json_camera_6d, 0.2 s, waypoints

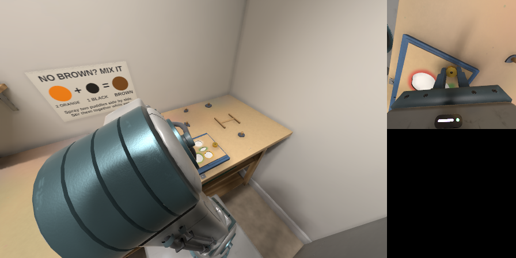R -150 140 593, 1 76 65, -87 -31 38, 25. Base. Head -31 40. Camera 532, 0 -76 -65
{"arm": {"position": [-0.150, 0.140, 0.593], "rotation": [-0.490, 0.566, -0.663, -0.871, -0.313, 0.378], "gripper": 0.025}, "base": [0.000, 0.000, 0.000], "head": [-0.548, 0.707]}

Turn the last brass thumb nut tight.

{"arm": {"position": [-0.150, 0.141, 0.595], "rotation": [-0.837, 0.360, -0.411, -0.547, -0.543, 0.638], "gripper": 0.000}, "base": [0.000, 0.000, 0.000], "head": [-0.547, 0.707]}
